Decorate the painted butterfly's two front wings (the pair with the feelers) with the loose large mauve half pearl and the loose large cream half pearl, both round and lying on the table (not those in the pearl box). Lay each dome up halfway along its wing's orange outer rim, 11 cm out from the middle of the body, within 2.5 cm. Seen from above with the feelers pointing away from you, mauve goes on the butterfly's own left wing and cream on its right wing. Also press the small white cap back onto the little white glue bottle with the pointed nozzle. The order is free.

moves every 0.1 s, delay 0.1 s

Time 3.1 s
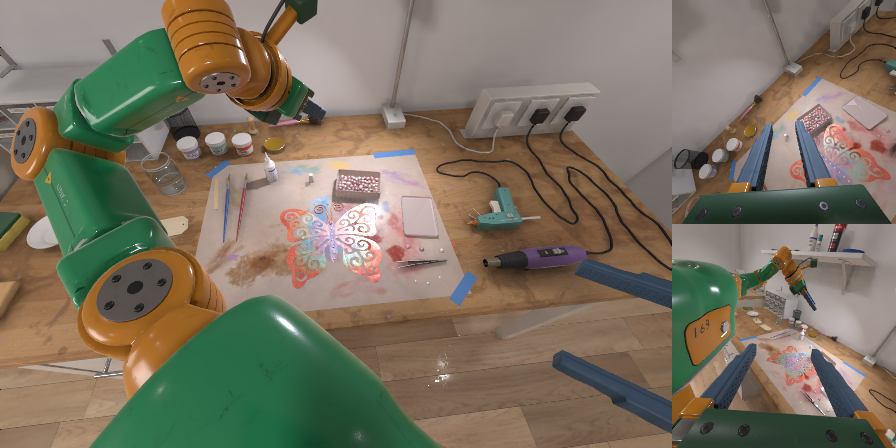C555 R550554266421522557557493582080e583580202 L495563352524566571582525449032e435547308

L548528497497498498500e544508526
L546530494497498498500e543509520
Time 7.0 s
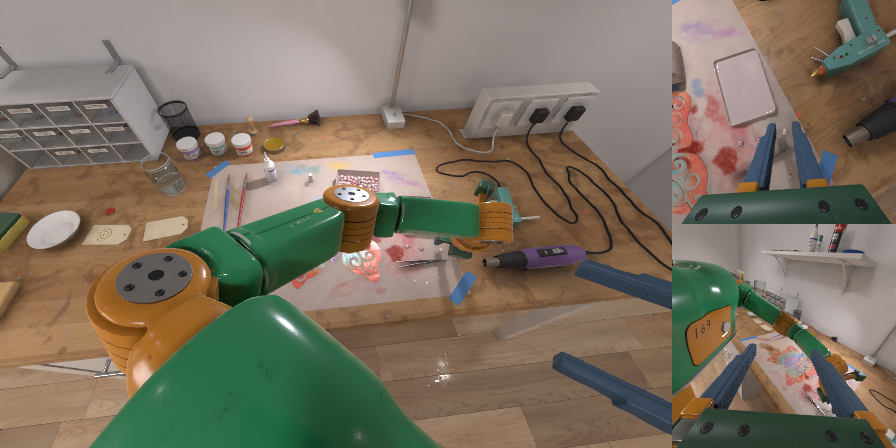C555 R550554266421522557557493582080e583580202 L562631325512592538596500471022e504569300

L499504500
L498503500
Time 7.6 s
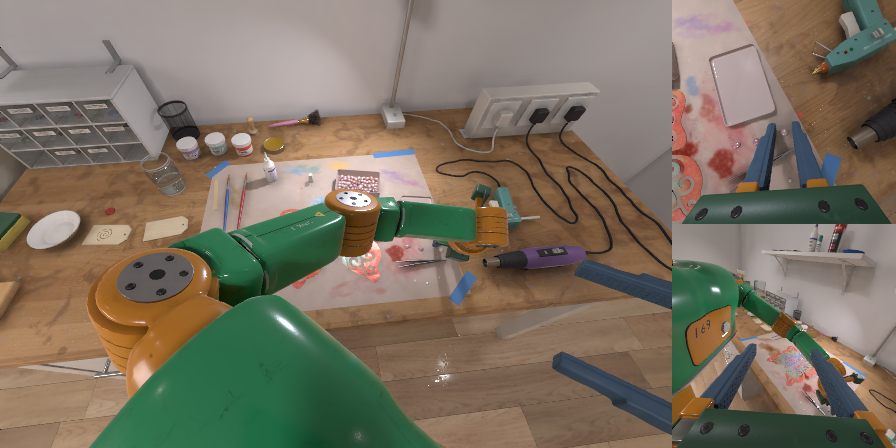C555 R550554266421522557557493582080e583580202 L562633325512592538596500471022e504570299

L498503499
L498503500
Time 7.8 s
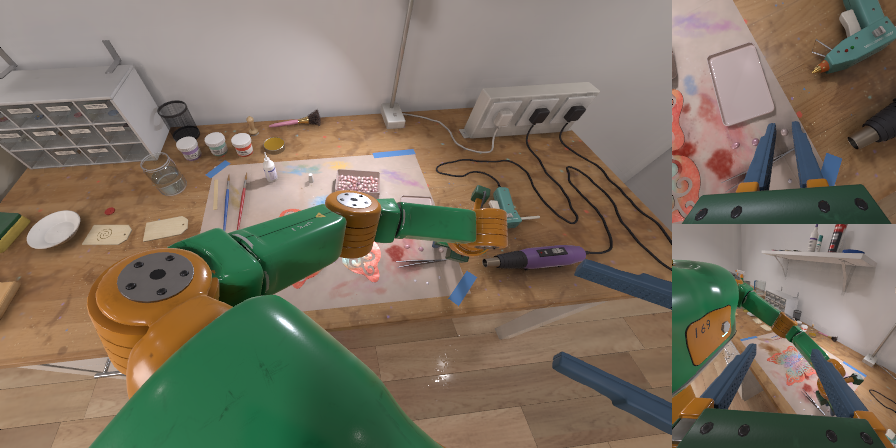C555 R550554266421522557557493582080e583580202 L562634325512592539596500471022e504571299

L499503499
L498500500
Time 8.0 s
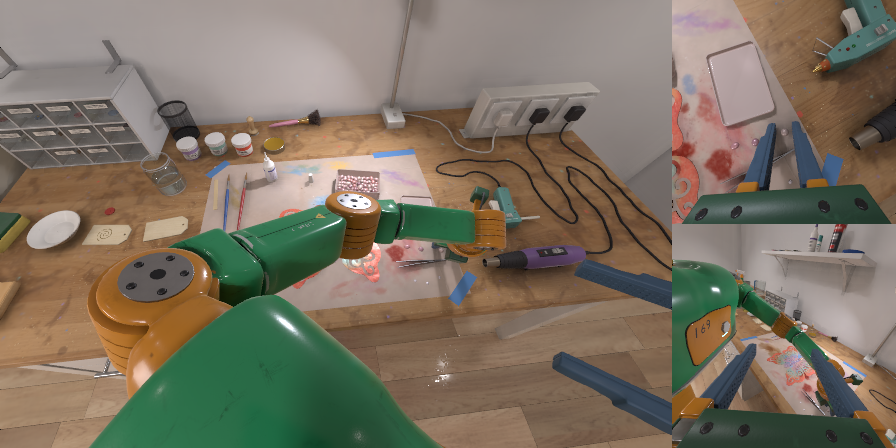C555 R550554266421522557557492582080e583580203 L562635326512591539596500471022e505571299

L499500500
hold
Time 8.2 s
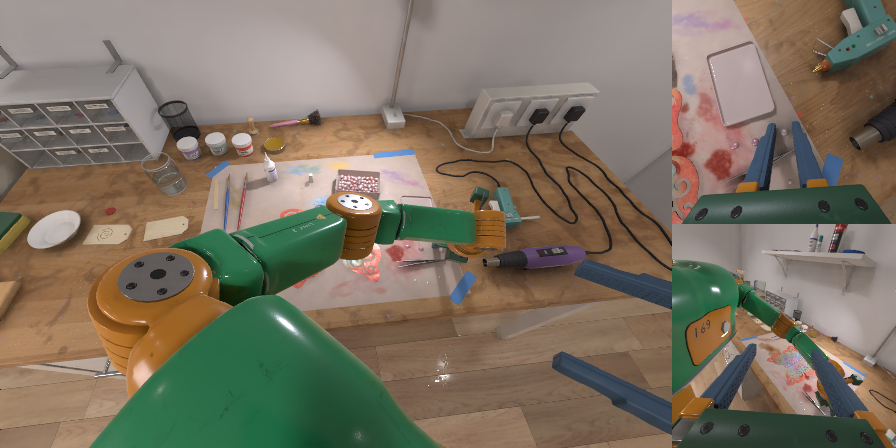C555 R550554266421522557557493582080e583580203 L562635326512592539596500471022e504571299

hold
hold
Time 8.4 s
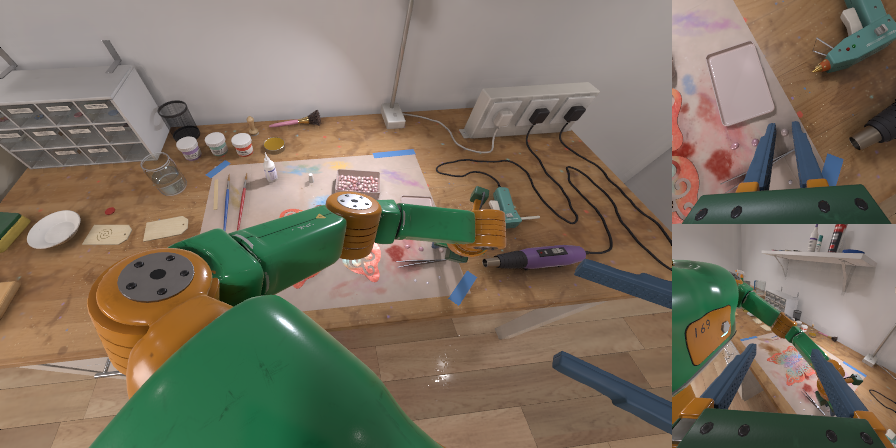C555 R550554266421522557557493582080e583580203 L562635326511592538596500471022e505571299

hold
L498500499500500499497
hold
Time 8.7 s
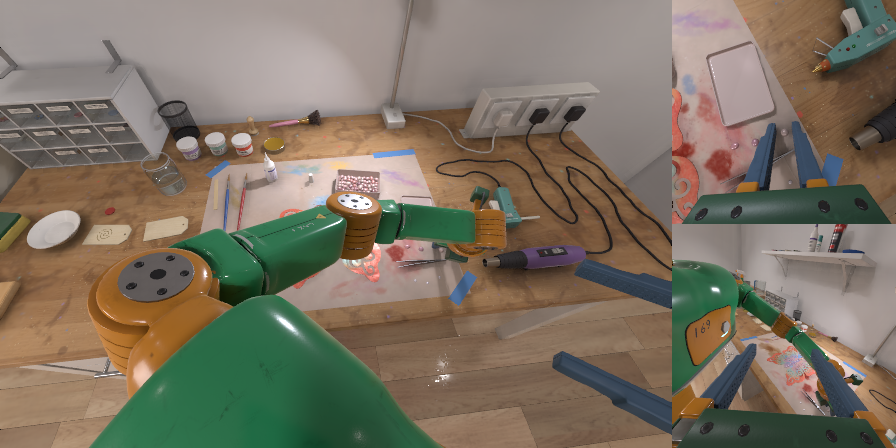C555 R550554266421522557557493582080e583580202 L562635325512591539596500471020e504571299

L499500499500500500497
hold
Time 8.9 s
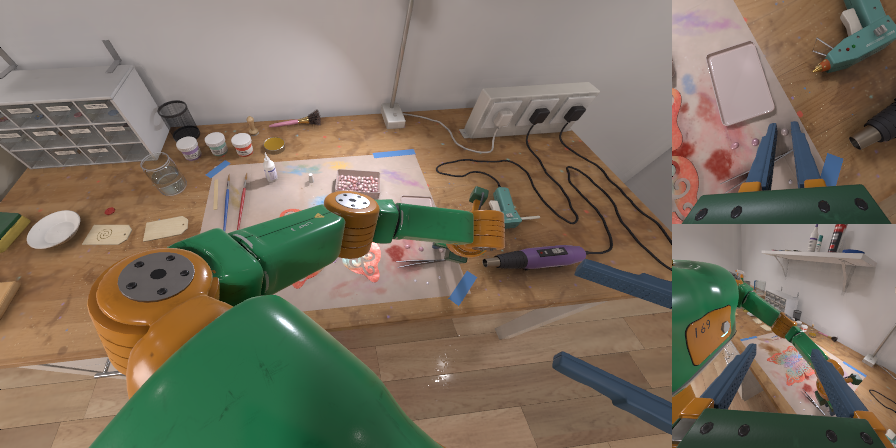C555 R550554266421522557557493582080e583580202 L562635325512591539596500471017e504571299

L499500500500500500497
L499500500
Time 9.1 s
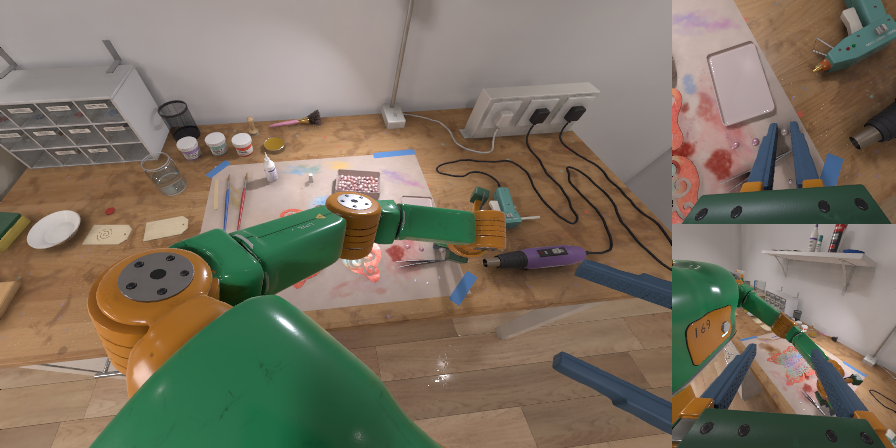C555 R550554266421522557557493582080e583580202 L562635325512591539596500471014e504571299

L499500500500500500497
hold
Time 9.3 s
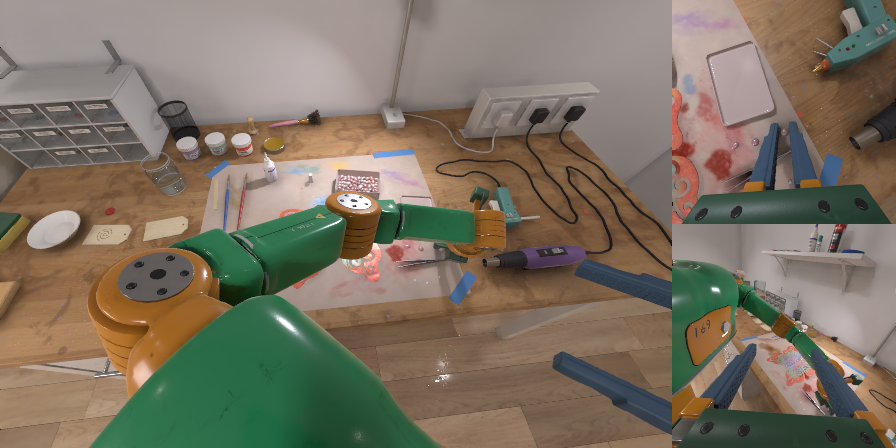C555 R550554266421522557557493582080e583580203 L562635325512591539596500471012e505571299

L499500500500500499497
hold
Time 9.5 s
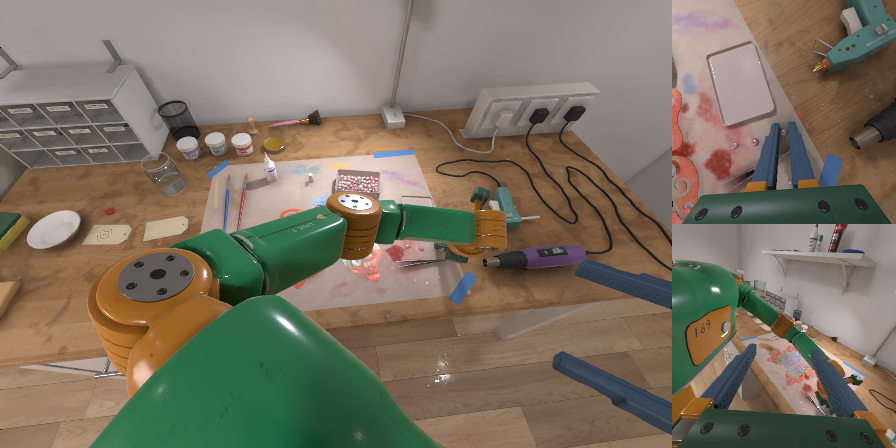C555 R550554266421522557557493582080e583580202 L562635325512591539596500471011e504571299

L498500500500500500500
hold
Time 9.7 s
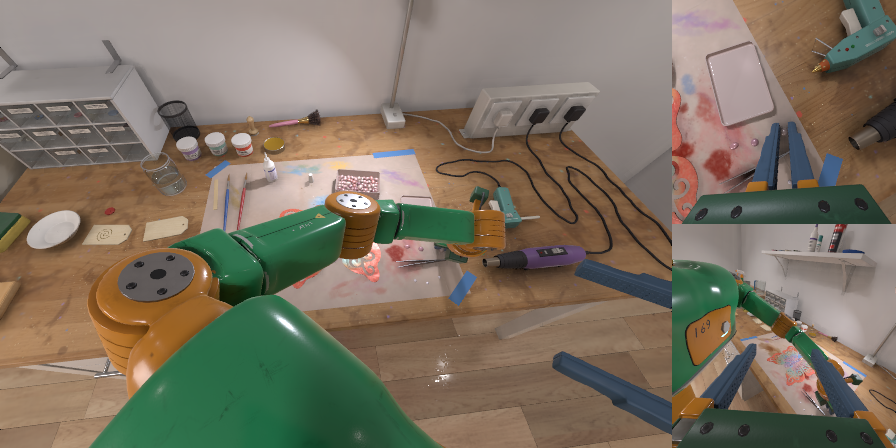C555 R550554266421522557557493582080e583580203 L562635325512591539596500471011e504571299

hold
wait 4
L494491502500501500500
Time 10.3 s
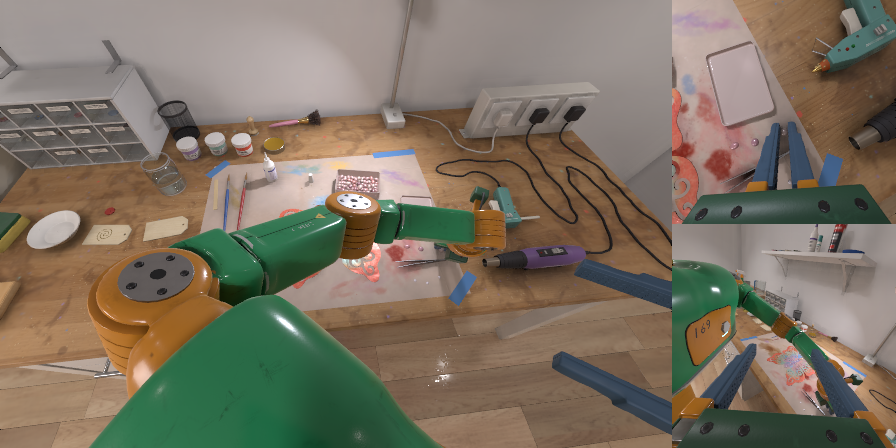C555 R550554266421522557557493582080e583580203 L562635325512591539596500471011e504571299

L489482505500502500500
L476480512500505500500
